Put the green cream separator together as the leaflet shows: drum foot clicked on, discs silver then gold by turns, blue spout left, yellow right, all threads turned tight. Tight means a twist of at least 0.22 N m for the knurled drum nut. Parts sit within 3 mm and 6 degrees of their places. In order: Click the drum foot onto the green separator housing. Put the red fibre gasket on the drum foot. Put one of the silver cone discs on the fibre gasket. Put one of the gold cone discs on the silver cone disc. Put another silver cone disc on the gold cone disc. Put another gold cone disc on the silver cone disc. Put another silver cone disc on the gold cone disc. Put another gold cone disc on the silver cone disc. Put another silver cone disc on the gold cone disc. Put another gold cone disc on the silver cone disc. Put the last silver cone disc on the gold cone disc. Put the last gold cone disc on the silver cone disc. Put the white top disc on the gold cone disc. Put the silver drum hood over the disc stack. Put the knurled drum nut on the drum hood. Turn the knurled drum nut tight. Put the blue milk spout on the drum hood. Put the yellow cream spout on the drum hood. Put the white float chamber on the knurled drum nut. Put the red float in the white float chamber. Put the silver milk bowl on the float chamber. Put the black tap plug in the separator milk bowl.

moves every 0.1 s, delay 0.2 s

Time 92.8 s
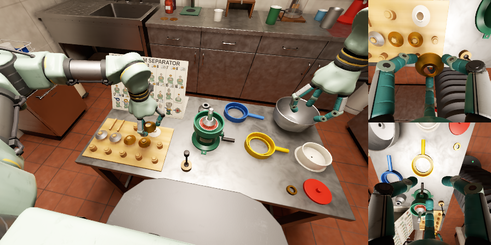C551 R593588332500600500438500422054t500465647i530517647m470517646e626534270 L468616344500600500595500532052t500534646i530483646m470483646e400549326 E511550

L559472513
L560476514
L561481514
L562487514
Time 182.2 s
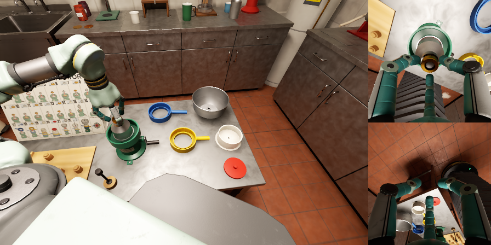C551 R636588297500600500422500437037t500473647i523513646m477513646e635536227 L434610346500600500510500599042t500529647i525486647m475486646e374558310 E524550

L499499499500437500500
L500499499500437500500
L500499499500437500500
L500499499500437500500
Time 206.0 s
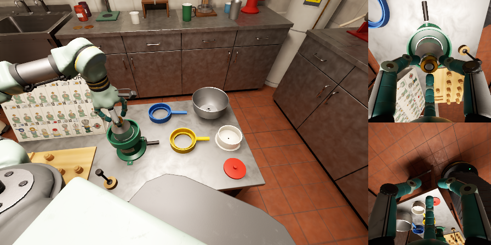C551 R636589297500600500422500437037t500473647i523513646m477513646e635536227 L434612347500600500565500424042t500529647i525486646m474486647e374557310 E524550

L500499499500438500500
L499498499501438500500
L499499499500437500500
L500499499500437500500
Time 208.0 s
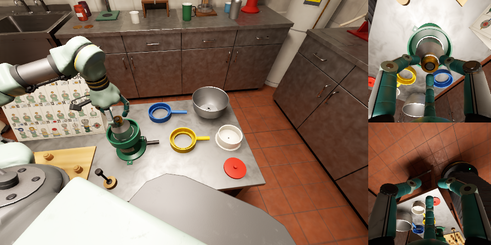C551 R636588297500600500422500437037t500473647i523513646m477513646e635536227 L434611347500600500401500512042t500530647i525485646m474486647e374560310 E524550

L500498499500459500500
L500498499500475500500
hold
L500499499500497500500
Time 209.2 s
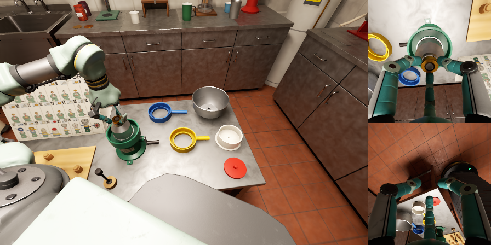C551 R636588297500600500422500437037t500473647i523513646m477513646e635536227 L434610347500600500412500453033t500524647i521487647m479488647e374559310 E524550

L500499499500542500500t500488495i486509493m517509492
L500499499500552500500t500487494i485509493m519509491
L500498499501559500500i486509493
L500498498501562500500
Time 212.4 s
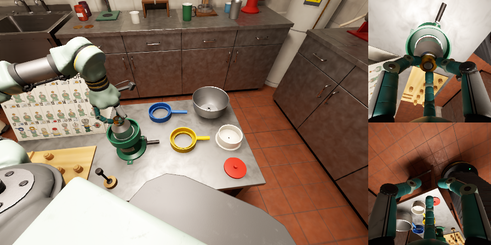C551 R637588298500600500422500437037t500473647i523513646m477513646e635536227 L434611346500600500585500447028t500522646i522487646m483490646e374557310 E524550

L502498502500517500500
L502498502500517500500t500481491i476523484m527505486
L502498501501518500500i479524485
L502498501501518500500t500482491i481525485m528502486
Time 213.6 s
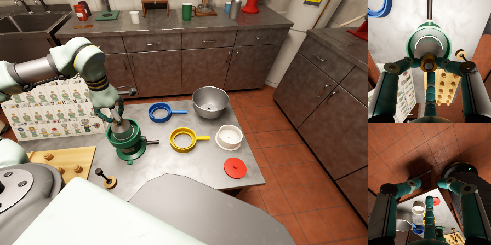C551 R636588297500600500422500437037t500473647i523513646m477513646e635536227 L433611346499600500562500421028t500522646i519485646m481493646e374557310 E524550

Lt500489496i487516492m517501493
Lt500498499i498503499m503500499
Lt500501500i501500500m499499500
L501499499t500502500i502499500m499498500
Lt500503500i504499500m498497500
Lt500506500i506499500m494494500
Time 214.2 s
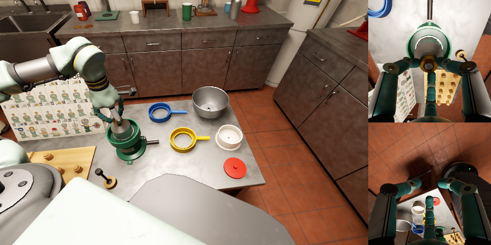C551 R636588297500600500422500437037t500473647i523513646m477513646e635536227 L433611346499600500561500421033t500524646i521482646m478492646e374557310 E524550

Lt500515500i514495500m485488499
Lt500522501i520492501m480485500
Lt500526500i524489500m478485500
Lt500526500i524488500m478486500
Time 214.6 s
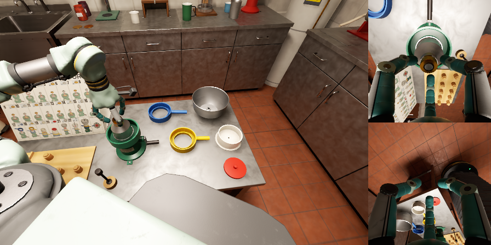C551 R636588297500600500422500437037t500473647i523513646m477513646e635536227 L434611346499600500561500421062t500539647i534478646m466482646e374557310 E524550

Lt500526500i524487500m477486500
Lt500523501i522488500m477486500
hold
Lt500510499
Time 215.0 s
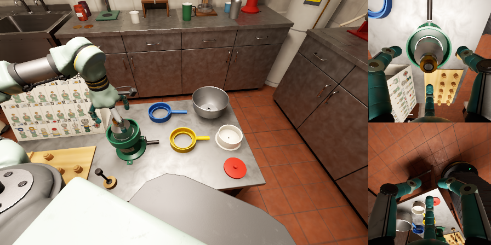C551 R636588297500600500422500437037t500473647i523513646m477513646e635536227 L434611346499600500561500421138t500576648i567461647m433461647e374557310 E524550

hold
Lt500502499
hold
hold
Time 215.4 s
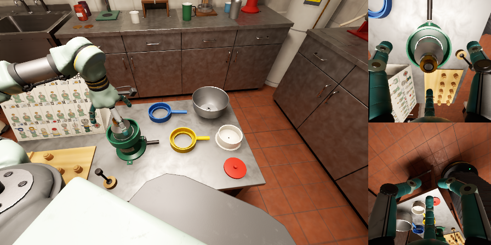C551 R636588297500600500422500437037t500473647i523513646m477513646e635536227 L434611346499600500561500421142t500582647i571459647m429459647e374557310 E524550

L500495499
L500488500
L502481504500499500500
L508479513500497500500
L515484524500495500500
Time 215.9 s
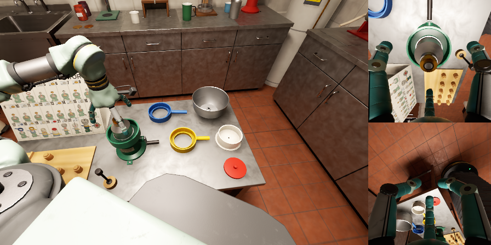C551 R636588297500600500422500437037t500473647i523513646m477513646e635536227 L434608347500600500561500421142t500582646i571459647m429459647e374556310 E524550

L523495538500492500500
L528507547500491500500
L530518551500490500500
L529525550501490500500
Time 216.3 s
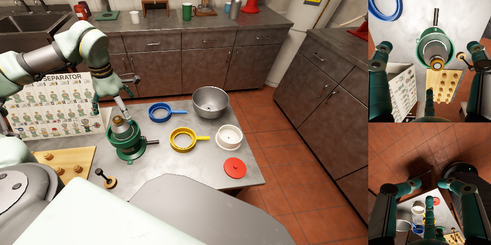C551 R636588297500600500422500437037t500473647i523513646m477513646e635536227 L440605357500600499567500425142t500582646i571459647m429459647e383559321 E524550

L527531547501490500500
L526535545501491500500
L525539542501491500500
L524543541502492500500
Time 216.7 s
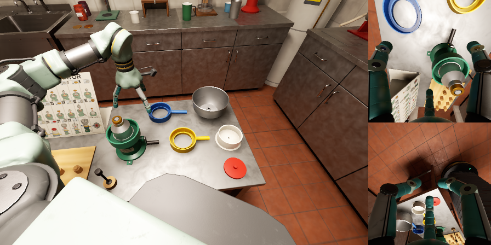C551 R636588297500600500422500437037t500473647i523513646m477513646e635536226 L450614374500600499575499434142t500582646i571459647m429459647e397564332 E524550

L522547538502492500500
L520548535502493500500
L517547531501494500500
L514543525501495500500
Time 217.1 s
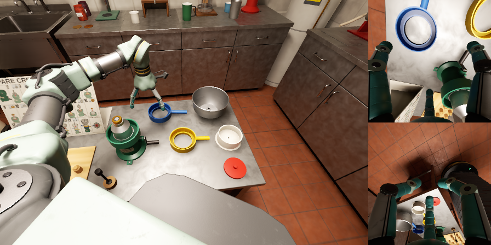C551 R636588297500600500422500437037t500473647i523513646m477513646e635535226 L459630389500600499582500442142t500582646i571459647m429459647e413573339 E524550

L510534518
L506523511502498500500
L502511505
hold
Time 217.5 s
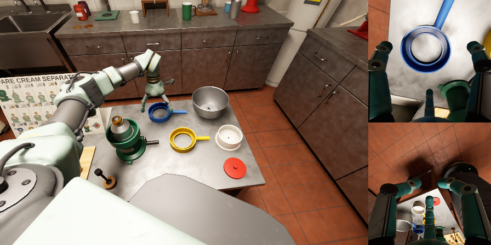C551 R636588297500600500422500437037t500473647i523513646m477513646e635535226 L464645398500600499585500447142t500582646i571459647m429459647e424579341 E524550

hold
hold
hold
L499506499
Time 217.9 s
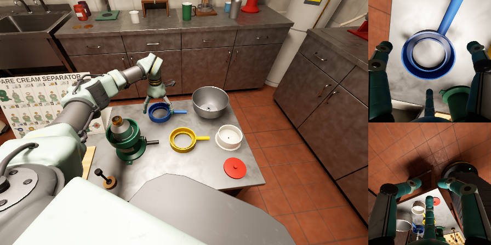C551 R636588297500600500422500437037t500473647i523513646m477513646e635535226 L465647399500600500585501448142t500582646i571459647m429459647e424580341 E524550

L498514500
L498520499
L499521499
L500518498500500499500e511514499
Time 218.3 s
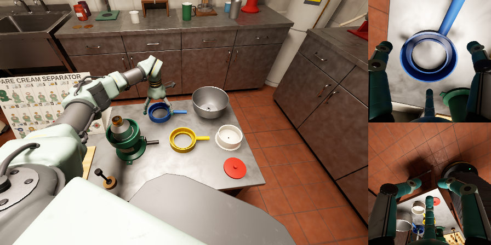C551 R636588297500600500422500437037t500473647i523513646m477513646e635535226 L464651399500600500585501448142t500582646i571459647m429459647e425582341 E524550

L500514499
L499507499
hold
hold
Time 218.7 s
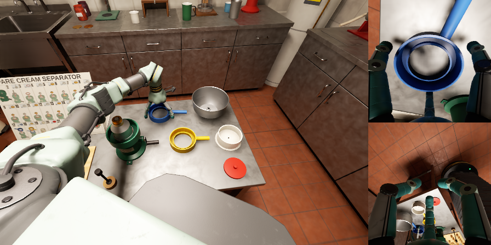C551 R636588297500600500422500437037t500473647i523513646m477513646e635535226 L464657399500600500585500448142t500582646i571459647m429459647e427586340 E524550

hold
Lt500491500i493504500m507504500
Lt500487500i490506500m510506500
Lt500489500i491505500m509506500
Lt500492500i492505499m508505499
Lt500498501i501499500m499500500
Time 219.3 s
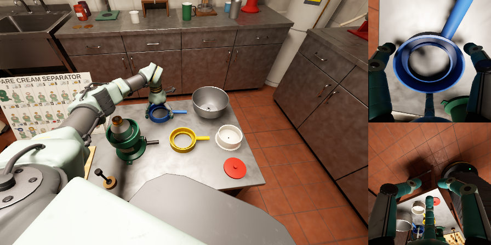C551 R636588297500600500422500437037t500473647i523513646m477513646e635535226 L464657399500600500585500448127t500571647i562464647m437464647e427586340 E524550

Lt500497502i490506502m511506502
Lt500487503i477513503m524513503
Lt500479502i467519500m533519500
Li468517500
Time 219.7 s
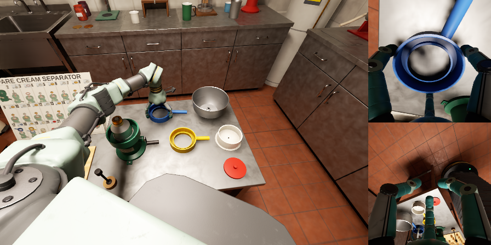C551 R636588297500600500422500437037t500473647i523513646m477513646e635535226 L464657399500600500585500448123t500569648i560466647m440465647e427586340 E524550

Lm531517500
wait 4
L499494499
L499486499
L498471497500497500500
L497455494500492500500
L494443489500483500500
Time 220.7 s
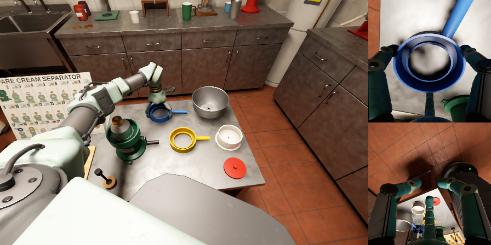C551 R636588297500600500422500437037t500473647i523513646m477513646e635535226 L464655399500600500585500448121t500569648i559467648m440466647e426584340 E524550

L490436483500473500500
L487438478500464500500e473478496
L485443475499459500500e475482494
L485451474499457500500e476482493
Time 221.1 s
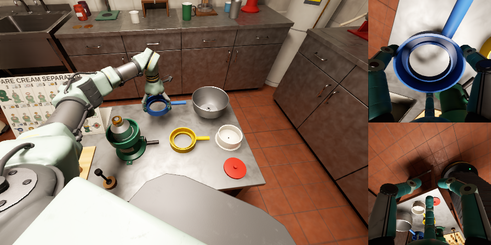C551 R636588297500600500422500437037t500473647i523513646m477513646e635535226 L461632394500600501597500475121t500569648i559467648m440466647e415574339 E524550

L485457474499456500500e477480493
L485462473499456500500m531518500e479486492
L485467473499456499500e479486491
L485470473500456499500e479486490
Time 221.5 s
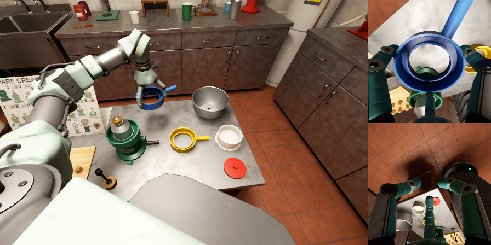C551 R636588297500600500422500437037t500473647i523513646m477513646e635536226 L457618386500600501597500522121t500569648i559467648m440466647e406568336 E524550

L485473473500456500500
L485476473499456500500
L486479474499456500500e483492489
L486481474499456500500e482489488
